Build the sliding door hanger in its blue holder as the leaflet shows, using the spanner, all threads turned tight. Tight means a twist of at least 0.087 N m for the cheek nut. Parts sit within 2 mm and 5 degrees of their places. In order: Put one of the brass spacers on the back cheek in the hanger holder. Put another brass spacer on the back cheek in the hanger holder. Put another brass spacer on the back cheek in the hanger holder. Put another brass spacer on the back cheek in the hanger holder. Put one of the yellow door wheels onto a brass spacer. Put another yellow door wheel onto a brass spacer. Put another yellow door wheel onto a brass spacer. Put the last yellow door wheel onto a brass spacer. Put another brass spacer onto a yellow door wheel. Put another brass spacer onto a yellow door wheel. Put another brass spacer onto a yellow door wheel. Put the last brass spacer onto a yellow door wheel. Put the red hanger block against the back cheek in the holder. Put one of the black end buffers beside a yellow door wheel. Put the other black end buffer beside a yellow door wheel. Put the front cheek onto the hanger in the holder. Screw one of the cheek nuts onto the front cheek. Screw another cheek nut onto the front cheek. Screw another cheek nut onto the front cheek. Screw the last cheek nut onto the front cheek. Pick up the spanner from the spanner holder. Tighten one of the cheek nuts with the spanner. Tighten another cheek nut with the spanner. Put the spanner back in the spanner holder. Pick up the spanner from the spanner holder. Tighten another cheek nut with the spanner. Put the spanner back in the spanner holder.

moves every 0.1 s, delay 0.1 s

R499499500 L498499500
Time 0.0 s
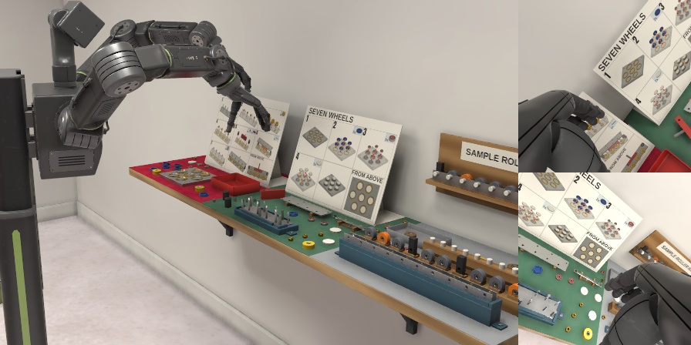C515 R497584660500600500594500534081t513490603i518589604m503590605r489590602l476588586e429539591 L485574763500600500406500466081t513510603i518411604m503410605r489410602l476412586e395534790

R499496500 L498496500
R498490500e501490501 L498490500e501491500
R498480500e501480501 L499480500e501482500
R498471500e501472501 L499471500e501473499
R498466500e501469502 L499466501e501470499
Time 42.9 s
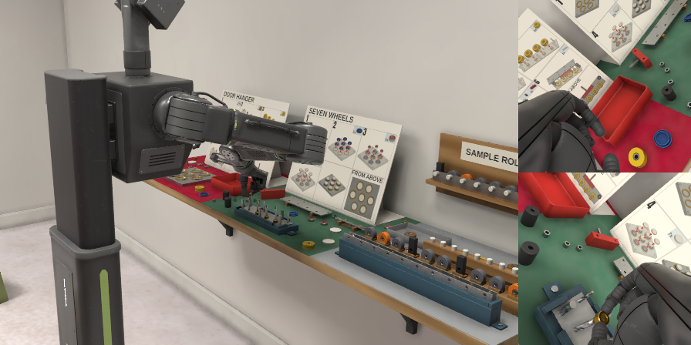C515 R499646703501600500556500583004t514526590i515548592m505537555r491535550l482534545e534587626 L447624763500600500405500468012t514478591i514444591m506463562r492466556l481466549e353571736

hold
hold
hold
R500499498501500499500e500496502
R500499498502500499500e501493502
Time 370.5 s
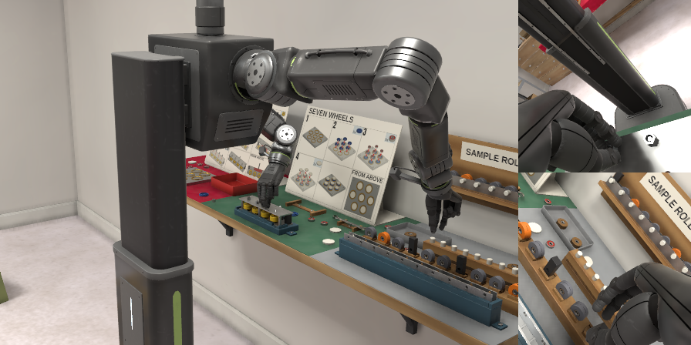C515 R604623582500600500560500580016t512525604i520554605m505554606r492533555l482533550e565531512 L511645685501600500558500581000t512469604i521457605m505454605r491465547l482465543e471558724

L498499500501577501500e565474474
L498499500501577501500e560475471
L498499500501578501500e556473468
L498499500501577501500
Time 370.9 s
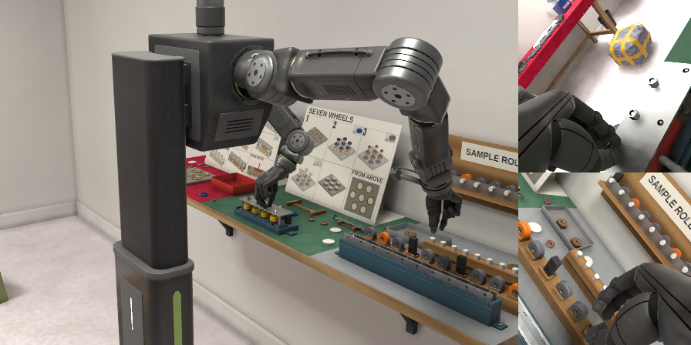C515 R604624582500600500560500580016t512525604i520554605m505554606r492533555l482533550e565531512 L511645685501600499599499515001t513469605i521457605m505455605r491464547l482465543e490551717

L498499500501560501500
L498499500501538501500e519491485
hold
hold
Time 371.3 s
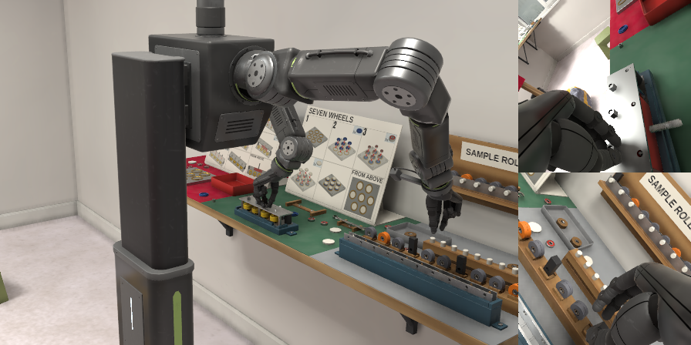C515 R604624581500600500560500580016t512525604i520554605m505554606r492533555l482533550e565531512 L511645685500600500587500450001t513469605i521457605m504455605r491464547l482465543e501545710

Lt500487496m500503498
hold
Lt500489497i498504499
L498499500500499499500t500495499i499502500m500501500
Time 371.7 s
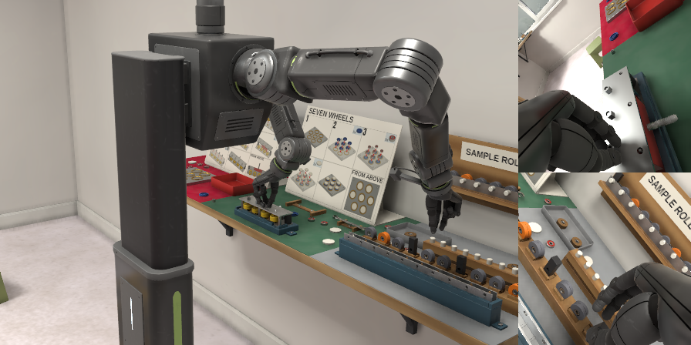C515 R604624582500600500560500580016t512525604i520554605m505554606r492533555l482533550e565531512 L511645685500600500584500445001t512469605i521457605m504455605r491464547l482465543e502545709

L498499500500497499500t501500500i500499500m500500501
L498498499500493499500t501501499m500499500
L498497499500488500500t501501499i501495500m500498499
L498495499500479500500t500502499i501496499m500497499
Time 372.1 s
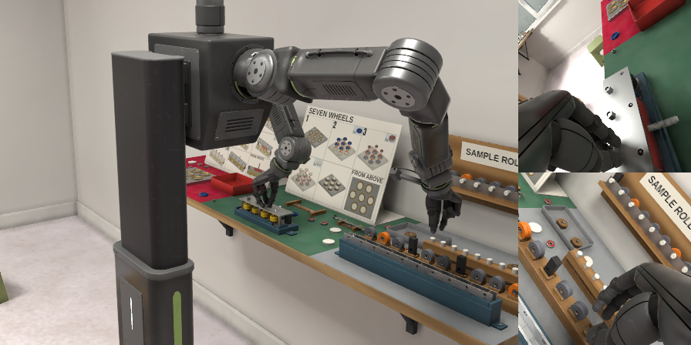C515 R604624582500600500560500580016t512525604i520554605m505554606r492533555l482533550e565531512 L511644686500600500585500447003t512471605i520457606m504454606r491464547l482465543e502545709

L498493499500468500500t500504500i501493499m500495500
L499492499500455500500t500506500i500487500m500493501r500500503l500500502e481501515
L499492500500443500500t500503500i499491500l500502504e474502519
L500494501500435500500i499496500m501497500r500503504l500501503e467505522
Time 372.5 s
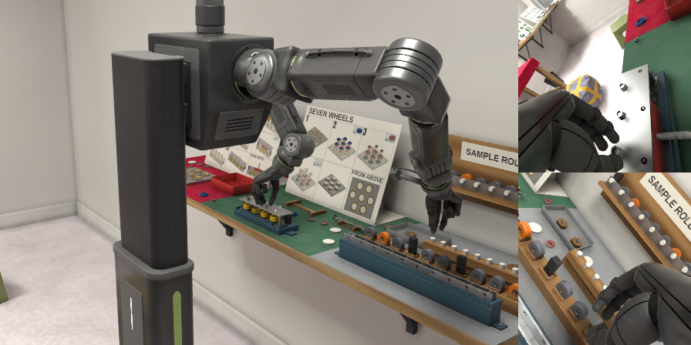C515 R604624582500600500560500580016t512525604i520554605m505554606r492533555l482533550e565531512 L510643685500600500596500473014t513475605i521450605m504449605r491464548l482465543e498545712

L499496501500430500500r500502505l501501504e460508524
L499498500499428500500r500500503l501501503
L499499500499428499500r500499503e444515525
L499500500499427500500r500500502l500500501e434519524
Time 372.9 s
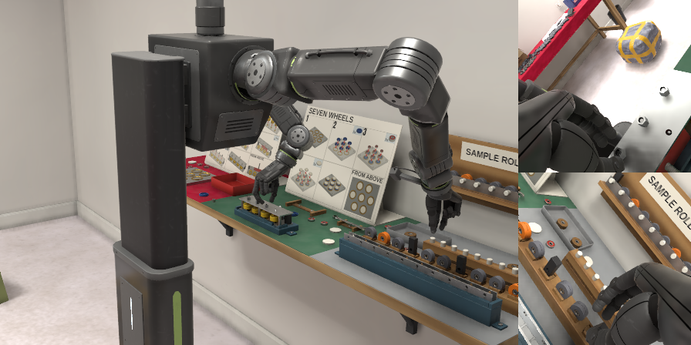C515 R604623582500600500560500580016t512525604i520554605m505554606r492533555l482533550e565531512 L511641685500600500591500541018t513477604i520445605m505446605r492466553l482467548e488547719

L499500501500427500500l500500501
L498500501500427500500
L499499501500427500500e438502512
L499500501499427499500
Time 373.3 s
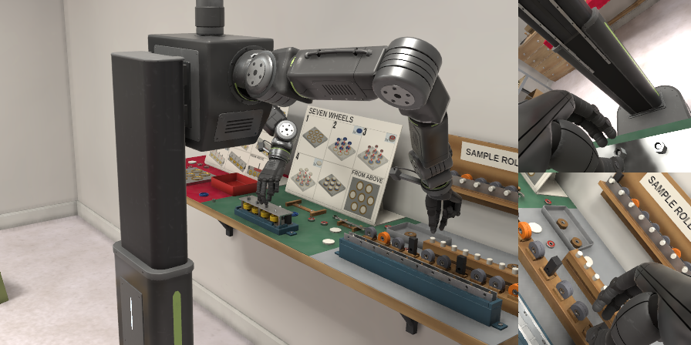C515 R604623582500600500560500580016t512525604i520554605m505554606r492533555l482533550e565531512 L511641685500600501538499593018t513477604i520445605m505446605r492466555l482467550e469552726

L499501500499428499500e441502504
L499502500499432499500e445507500
L499503500499438499500e454507498
L499503499499443499500e459512495
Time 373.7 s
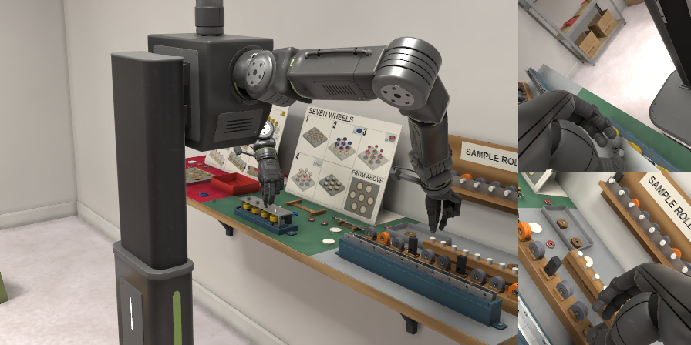C515 R604623582500600500560500580016t512525604i520554605m505554606r492533555l482533550e565531512 L511642686499600501464498593018t513477604i520445605m505446605r492466555l482467550e451552728

L499504497499447498500e457523490
L500504496499447498500
L499503498500452497500
L500501501500466497500
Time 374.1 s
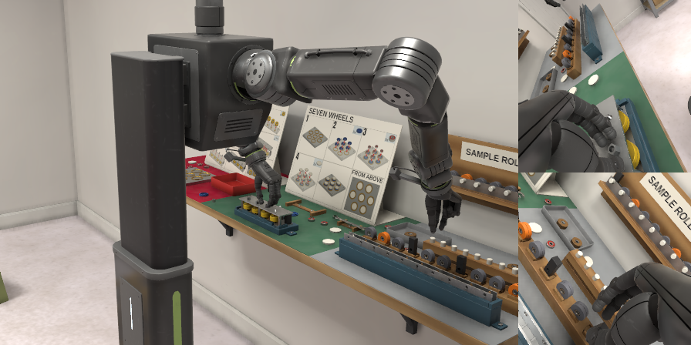C515 R604623582500600500560500580016t512525604i520554605m505554606r492533555l482533550e565531512 L511644685498600500419498558018t513477604i520445605m505446605r492466555l482467550e439558726

L500500502501480497500
hold
hold
hold
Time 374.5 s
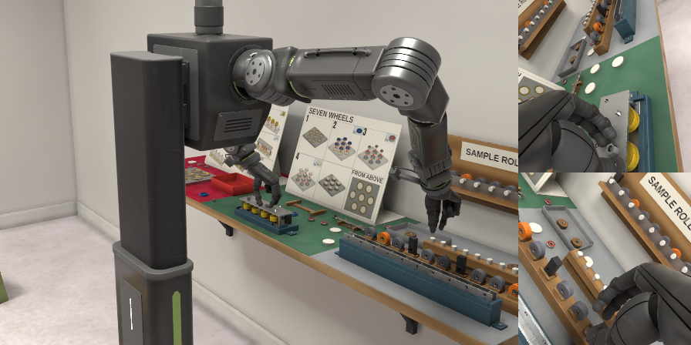C515 R603623582500600500560500580016t512525604i520554605m505554606r492533555l482533550e565531512 L511644685500600500405500532018t513477604i520445605m505446605r492466555l482467550e432563723

hold
hold
L499499500500502500500t500495500i500505500m500505500
L499499500500503500500
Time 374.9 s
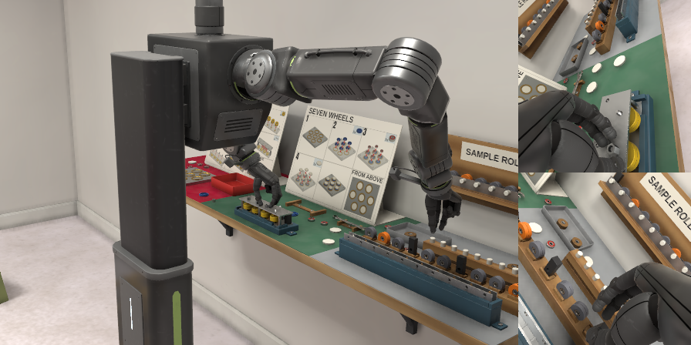C515 R603623582500600500560500580016t512525604i520554605m505554606r492533555l482533550e565531512 L511644685500600500405500531018t513476604i520446605m505446605r492466555l482467550e431563723

L500500500500505500500t500495500i500506500m500505500
L500500500500506500500t500495500i500506500m500505500
L500500500500509500500t500495500i500506500m500505500
L499500500500513500500t500500499i500506500m500505500
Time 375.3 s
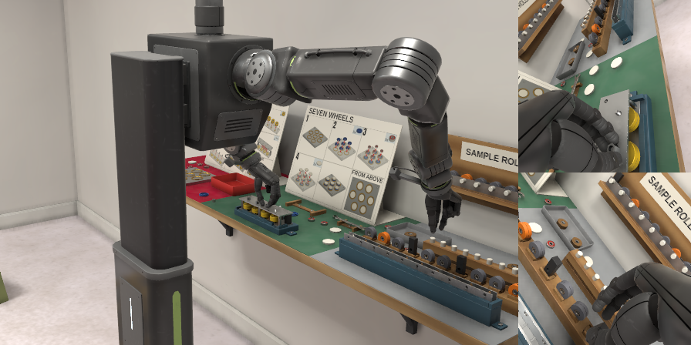C515 R604623582500600500560500580016t512525604i520554605m505554606r492533555l482533550e565531512 L511644685500600500407500536006t513471605i520452606m505453605r492466555l482467550e432563724

L499500499500521500500t500497499i499503499m500501499
L499500499500530500500t501492498i499504498m500503498r500500499l500500499
L499500500500539500500t501491498i498503498r500500497l500500498
L499499501500545500500t501491497i500500498l501500498
